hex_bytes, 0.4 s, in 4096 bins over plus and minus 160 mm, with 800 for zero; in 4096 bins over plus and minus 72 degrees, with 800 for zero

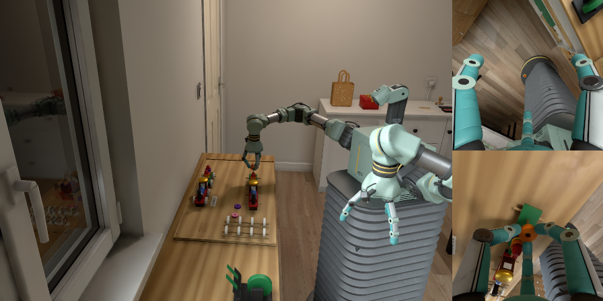R 140 812 1713, 0 100 1, 99 0 -17, 26, tips 0 -20 145, 18 11 146, -19 11 145. L 406 566 836, 0 100 0, -96 0 29, 142, tips 0 82 147, 71 -41 147, -71 -41 147. Base. Camera 1697, 0 39 92, 100 0 0

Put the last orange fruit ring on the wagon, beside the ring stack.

7FE7F78FD800800800EB5800800800800800800800800800800800800800800800000800800800800800800800800800800800800
